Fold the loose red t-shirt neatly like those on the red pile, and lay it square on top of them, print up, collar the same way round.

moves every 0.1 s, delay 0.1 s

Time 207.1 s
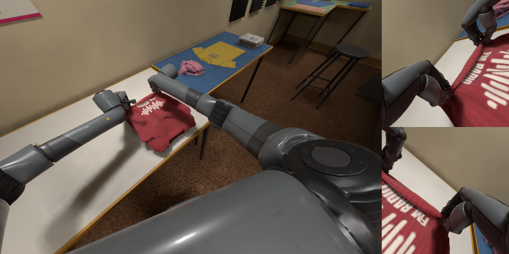C555 R446630410486598513427481566001t515534623i524550625m506552626r487548621e529583321 L413630375495598518530518406000t518465623i524450625m506452625r487452621e390575260 E480555

R505500487 L504500488e494498492 B514500500
R505500487 L504500487e494499491 B515500500
R505501487 L505501487500500500500e495501491 B515500500
R505501486 L505500485e495501490 B515500500
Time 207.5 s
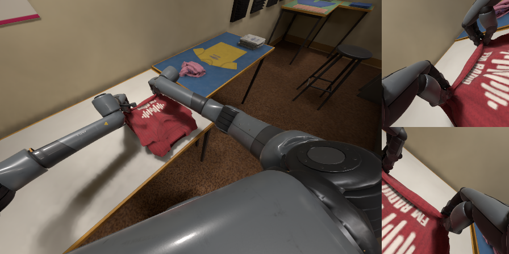C555 R448630404486598513427481566001t515534623i524550625m506552626r487548621e536588319 L415630370495598518530518406000t518465623i524450625m506452625r487452621e387575257 E480555

R505500485 L505499485e495500490 B515500500
R505499485 L505500485e495500491 B516500501
R505500486 L504500486e495500491 B516500501
R504501487 L504501487e496499493 B515500500
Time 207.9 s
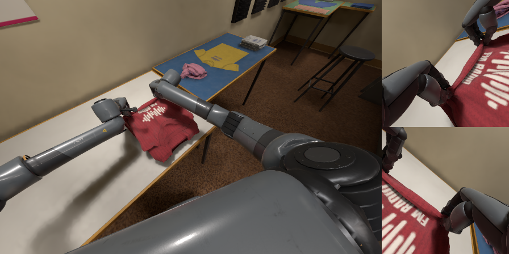C555 R450629398486598513427481566001t515534623i524550625m506552626r487548621e542593317 L417630364495598518529519406000t518465623i524450625m506452625r487452621e385575252 E480555

R505500488 L504501488 B513500500
R505499489 L504500489500500501500 B512500500
R504500490 L504499490 B511500500
R503500491 L503500491 B509500500
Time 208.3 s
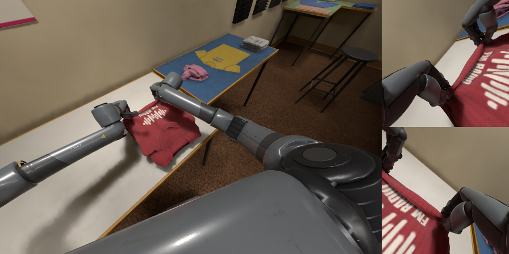C555 R452629392486598513427481566001t515534623i524550625m506552626r487548621e546597315 L419630358494598518529519406000t518465623i524450625m506452625r487452621e383575249 E480555

R502501493 L502500493 B507500500
R501499495 L501499495 B505500500
R501499497 L501499497 B503500500
hold
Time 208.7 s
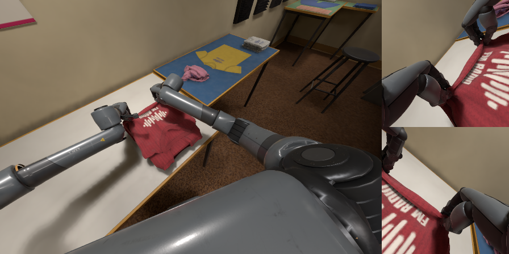C555 R453630390486598513427481566001t515534623i524550625m506552626r487548621e548598313 L420630355494598518530519406000t518465623i524450625m506452625r487452621e383575248 E480555

R501500500
hold
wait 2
R499500501 L499500501499500500500
R497500503499500499500 L498500503
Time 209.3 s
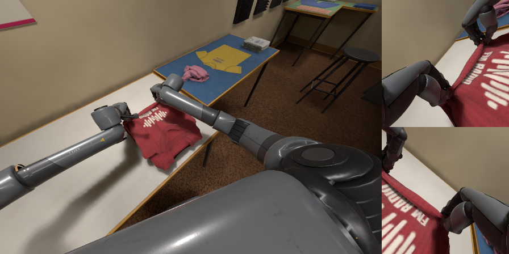C555 R453630390486598513427481566001t515534623i524550625m506552626r487548621e548598314 L420630355494598517530518406000t518465623i524450625m506452625r487452621e383575248 E480555

R495500505498500498500 L496500505498499499500
R494500506498500498500 L494500507497499499500
R493500507498500497500 L493500508497499499500
R493501508498500497500 L493500508496498499500
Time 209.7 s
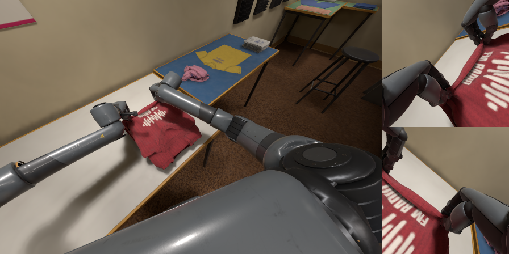C555 R451630392489599510427485567001t515534623i524550625m506552626r487548621e543595316 L418630358495599514531515406000t518465623i524450625m506452625r487452621e383574250 E480555

R493501508497500497500 L492500508496498498500
R493501507497500497500 L493501507496499498500
R493501507497500497500 L493501507496499499500
R493501507497500496500 L493501506496499499500
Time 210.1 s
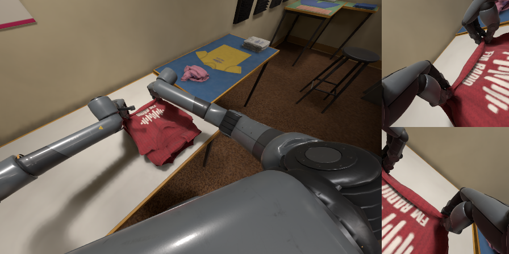C555 R449630395493600506426491567001t515534623i524550625m506552626r487548621e538591318 L415630361497600509533509406000t518465623i524450625m506452625r487452621e384573253 E480555

R493502506497500496500 L493502506495498498500
R493502506498500496500 L493502506495498498500
R494502506498500497500 L495502506495499499500
R495502506497500497500 L495502505496499499500
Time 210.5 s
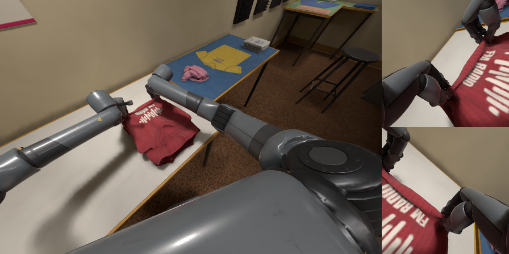C555 R445631398499600501426499567001t515534623i524550625m506552626r487548621e529584321 L412631364500600501536501407000t518465623i524450625m506452625r487452621e386572258 E480555

R496502504498500497500 L496501503497499499500
R497501502499501498500 L497501502
L499501501499500500500
R501500501500500500500
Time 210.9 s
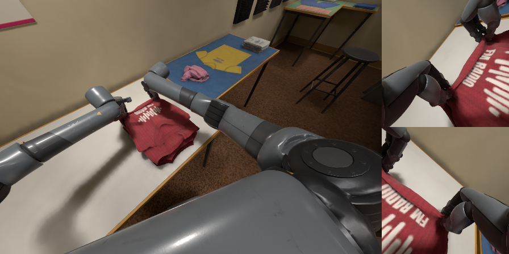C555 R444632399503600498426503568001t515534623i524550625m506552626r487548621e524581321 L411632365501600497537497407000t518465623i524450625m506452625r487452621e387571259 E480555

hold
hold
hold
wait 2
R500500500
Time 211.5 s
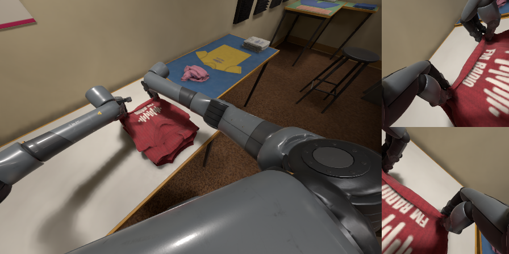C555 R444632399502600498426503567001t515534623i524550625m506552626r487548621e524581321 L411632365501600497537497407000t518465623i524450625m506452625r487452621e387571259 E480555

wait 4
R499500501t505530488i498482491m500489493r500502500 L499500501t503472488i499518491m500508494r500498500
R498500502t503514496i500497498m500502498r499511501 L498500502t501487495i500502498m500495498r499489501
R497500503t502493500i502517501m500516499r498520501 L497501502t499508501i502483501m500483501r498478502
R497501503t502484501i502520500m500520500r498522500 L497501502t499518501i502477500m500473501r498476501
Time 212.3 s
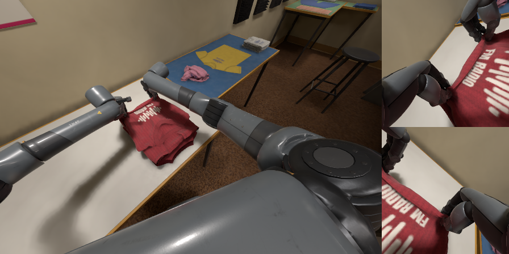C555 R443632400502600498426503567003t515535623i524553625m506555626r487554621e523580321 L410632366501600497537497407000t518464622i524448625m506447625r487446621e387571260 E480555

R497501502t502481501i502522499m500516499r499514499 L498500502t499521501i502479499m500479499r499486499
R498500501m500511499r499509499 L499499502t500512500i501487499m500489498r499492499
R499498502t500496500i501506500m500505499 L499499502t500503500i500495500m500498499
R498498502t499500500m500502500 L498499502i500499500
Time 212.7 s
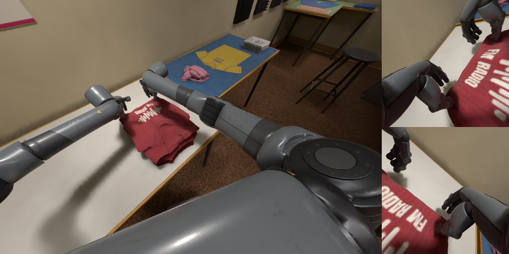C555 R442632401503600498426503567043t517517624i526576625m506575625r485574621e521578321 L409632366501600497537497407041t517482623i526424624m506425624r485426621e388571260 E480555

R498498502i500499500 L498498502
R497497502t500501500 L498496502500500499500i500501500
R497494502 L498494502
R497492502 L497492502e499494503
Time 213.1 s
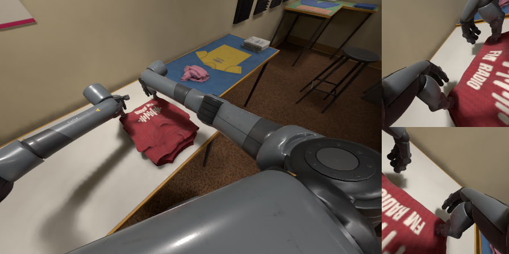C555 R441630402502600498426503567041t517518624i526575625m506575625r485575621e518576321 L408630368502600497537496407040t517482624i526425624m506425624r485425621e388571261 E480555

R497489503 L497489503e498491502
R497485504 L497485503
R498481503 L497481502
R499478501 L499478501
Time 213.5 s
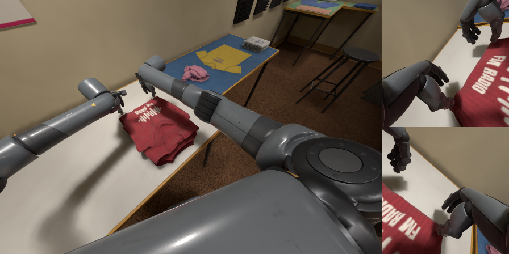C555 R440624403503600498426503567041t517518624i526575625m506575625r485575621e517572321 L407624369502600497537496407040t517482624i526425624m506425624r485425621e387567261 E480555

R500476500 L500477500
R501477499 L501477498
R503480497 L503480497
R505484496 L504484496
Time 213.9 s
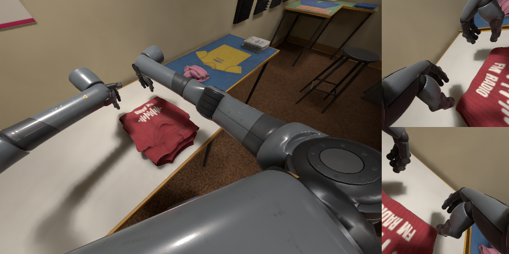C555 R440614403502600498426503567041t517518624i526575625m506575625r485575621e519571323 L407615368501600497537497407040t517482624i526425624m506425624r485425621e385563261 E480555

R503491497 L503490497
R501497499
hold
hold
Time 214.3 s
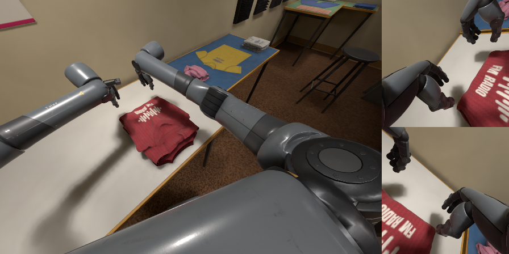C555 R441612402502600498426503567041t517518624i526575625m506575625r485575621e521572324 L408612368501600497537497407040t517482624i526425624m506425624r485425621e385562261 E480555

hold
R503499497t500503500i500497500m500497500r500498500 L504499497t500497500i500502500m500502500r500504500
R508498493500500501500i500498500m500499500r500496500 L507498492501499501500i500501500m500501500
R514497487501499502500t501513498i499493499m500496499 L512497487503498502500t501488498i500506499m500503499
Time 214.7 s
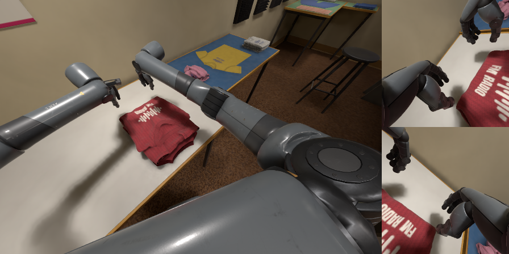C555 R442612401502600498426503567038t517519624i526574625m506574625r485574621e522572324 L409612367501600497537497407038t517480624i526426624m506426624r485427621e385562260 E480555

R519497483502499503500t500501500i500499500m500499500 L516497482504498501500t500499500i500500501m500500501
R524497478503499503500t500508498i500495499m500496499e541526497 L520497477504498501500t500492499i500505500m500503500e493499487
R527496475503499503500t499496501i500501501m500499501 L523497474504497502500t499503501i500500501m500501501
R529497473502499504500 L525497472504496503500m500502500
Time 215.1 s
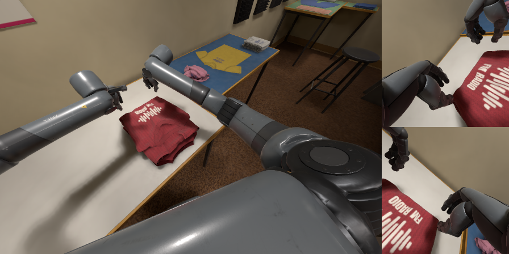C555 R452611392498600503425496566027t517527623i526569624m506571624r485571621e541586322 L417611357499600504541504409027t517473623i526430625m506428625r485429621e382563254 E480555

R530499473502499504500 L525499471504496503500i500499500
R530500473503498504500 L525500472505497502500t500502500
R529499473503498504500 L526500472505497502500
R529500473502499504500 L526500472504497502500e501506498
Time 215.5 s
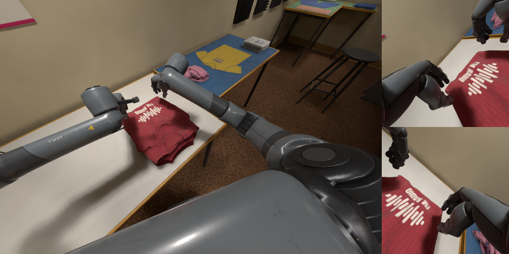C555 R465610380491599508424488564032t516523624i526571625m506571625r485571621e559596315 L429610345495599511545512412031t516477623i526429625m506429625r485429621e381567250 E480555

R530501473502499503500 L526501472504496502500e503508501
R530503474503498503500 L526503472504496503500e505511503
R529505474503498504500 L526505472504497503500e507513505
R529506474503498504500 L526507472504497503500
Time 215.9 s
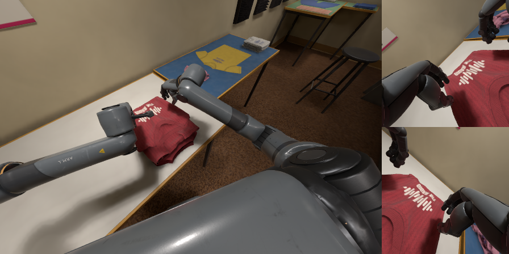C555 R478611369485598513424480562032t516522624i526571625m506571625r485571621e574602304 L440611332490598517549520415031t516477623i526429625m506429625r485429621e382571251 E480555

R529508473502498504500 L526508472504496503500
R529509474502499504500 L526509473504496502500
R527509476502499503500 L524510475503497502500
R524509479502499503500 L521510478503497502500e514516510
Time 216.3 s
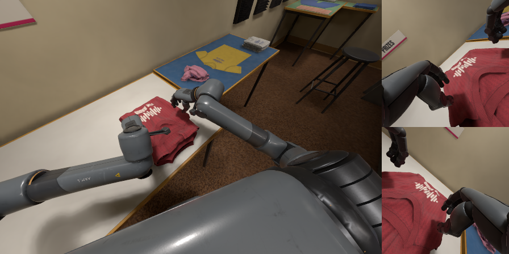C555 R490614357479596516424473559032t516522624i526571625m506571625r485571621e589604288 L451615321486596523553527419031t516477623i526429625m506429625r485429621e388580254 E480555

R520508482502499502500 L518509481503497502500e513513510
R514506487501499502500 L513507486502498502500
R509505492501499501500 L508505491
R504503496
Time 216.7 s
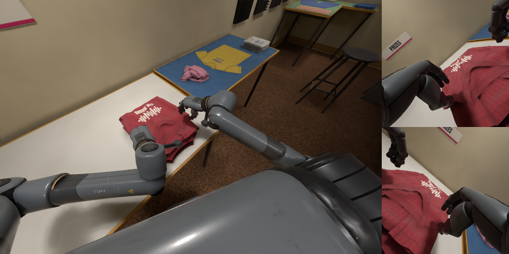C555 R496617352476595518424469558032t516522624i526571625m506571625r485571621e596604278 L456618314482595526554531422031t516477623i526429625m506429625r485429621e392584257 E480555

hold
L500500500
hold
hold
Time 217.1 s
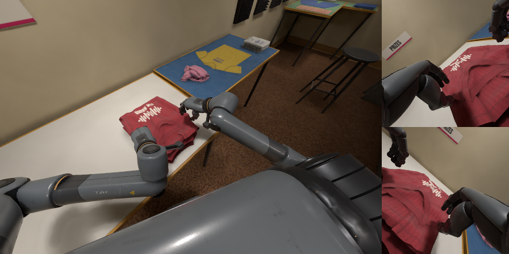C555 R497617351476595518424470557032t516522624i526571625m506571625r485571621e596603277 L457618314482595525554531422031t516477623i526429625m506429625r485429621e393585257 E480555

R500500502 L500500501 B499500500
R499500504 L499500504 B497500500
R498500505 L498500506 B494500500
R497499506 L497499507 B492500500
R497499508 L497499507 B491500500
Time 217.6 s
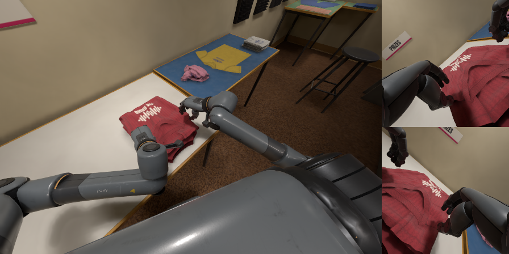C555 R496618353476595518424470557032t516522624i526571625m506571625r485571621e595603279 L456618316482595525554531422031t516477623i526429625m506429625r485429621e393584257 E480555

R497500510 L496500509 B489500500
R496500512 L495500512 B487500500
R495500513 L495499513 B486500500
R495499513 L495499513 B485500500
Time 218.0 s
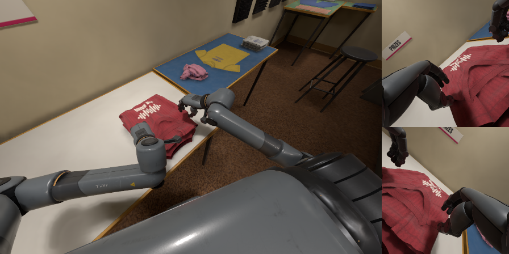C555 R494618358476595518424470557032t516522624i526571625m506571625r485571621e593603283 L454618321482595525554531422031t516477623i526429625m506429625r485429621e392583257 E480555

R495499514 L495500514e499494504 B484500500
R495500514 L495500514 B484500500
R495500514 L495500514 B485500499
R495500514 L495500513 B486500499
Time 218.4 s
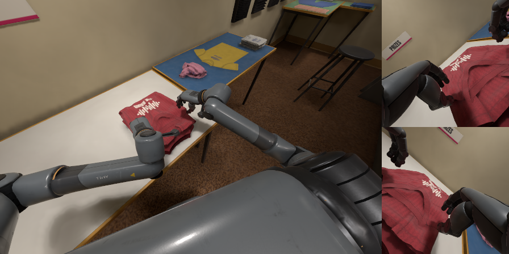C555 R492617364476595518424470557032t516522624i526571625m506571625r485571621e590603288 L452618327482595525554531422031t516477623i526429625m506429625r485429621e392581259 E480555

R495500512 L495499513 B486500500
R495500511 L495499512 B487500500
R496500510 L496500510 B489500500
R497500509 L497500508 B490500500
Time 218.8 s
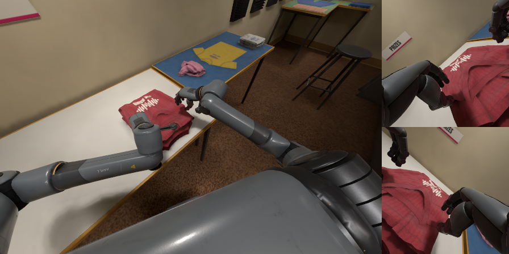C555 R490617369476595518424470557032t516522624i526571625m506571625r485571621e587603293 L450618333482595525554531422031t516477623i526429625m506429625r485429621e392580260 E480555

R498500508 L498500507 B492500500
R499500505 L498500505 B494500500
R499500503 L499500503
L499500502
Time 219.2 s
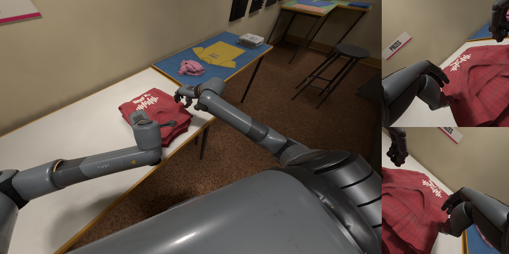C555 R489617372476595518424470557032t516522624i526571625m506571625r485571621e586602295 L449618335482595525554531422031t516477623i526429625m506429625r485429621e392580260 E480555

hold
hold
hold
hold
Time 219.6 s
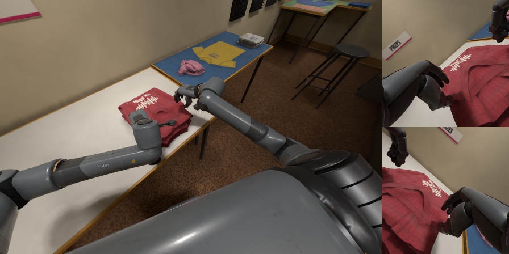C555 R489617372476595518424470557032t516522624i526571625m506571625r485571621e586602294 L449618335482595525554531422031t516477623i526429625m506429625r485429621e392580260 E480555

R500502500 L499502499500501500500
R500505502500499500500 L498504500500503500500
R500508503501499501500 L497507500501504501500
R501510503501499501500 L496508499501505501500
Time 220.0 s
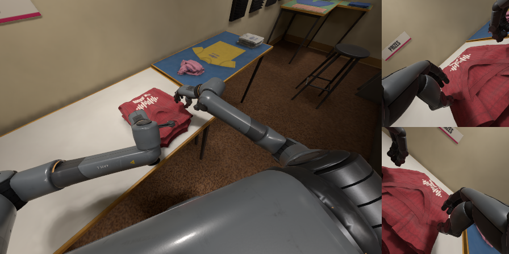C555 R489619373475595518424469557032t516522624i526571625m506571625r485571621e586602294 L448619335483595526552531420031t516477623i526429625m506429625r485429621e390579259 E480555

R502511503501498501500 L496509499501506500500
R501510503501498501500 L496509499501506500500
R501511503501498501500 L496509499501505501500
R501511503 L496509499501505501500
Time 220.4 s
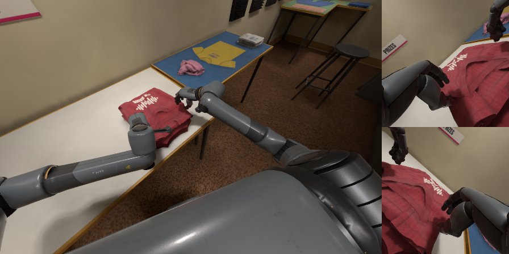C555 R489623374473594519423467554032t516522624i526571625m506571625r485571621e586603294 L447623335484594529545533417031t516477623i526429625m506429625r485429621e387579255 E480555

R501509503500499501500 L496507499501505500500
R500506502500499501500 L498505499501503500500
L499503499
L500501500500501500500
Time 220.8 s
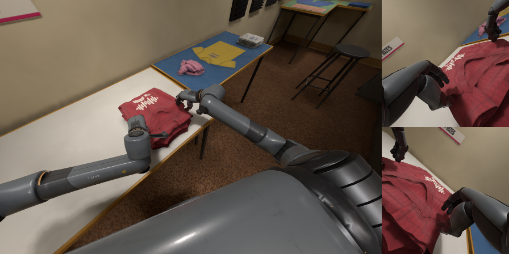C555 R489627375472594519422466553032t516522624i526571625m506571625r485571621e586603293 L446626335485594531540534415031t516477623i526429625m506429625r485429621e386578252 E480555

R500500500
hold
L500500500
R500502500 L500502500
R500504500 L499504500
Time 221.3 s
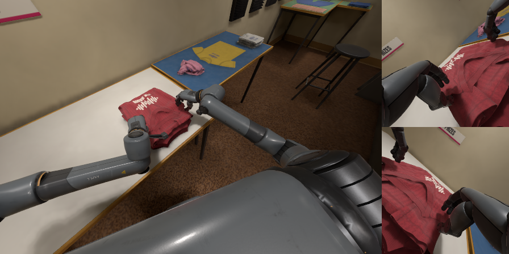C555 R489627375472594519422466553032t516522624i526571625m506571625r485571621e586603293 L445626335486594531539534415031t516477623i526429625m506429625r485429621e386578252 E480555

R500507500 L499506501
R499508501 L498508502
R498507501 L498507503e501500502
R497505502 L498506503e500498502
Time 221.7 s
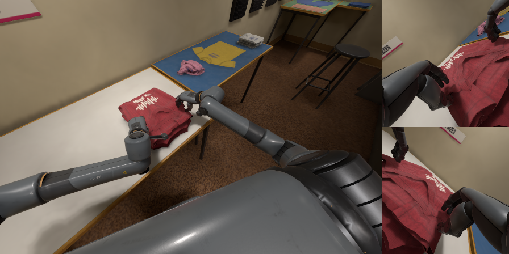C555 R489630376472594519422466553032t516522624i526571625m506571625r485571621e586603293 L445628335486594531539534415031t516477623i526429625m506429625r485429621e386579252 E480555

R497505502 L497504504
R497504503 L496503505
R495502504 L496502506
R494502504 L497501507
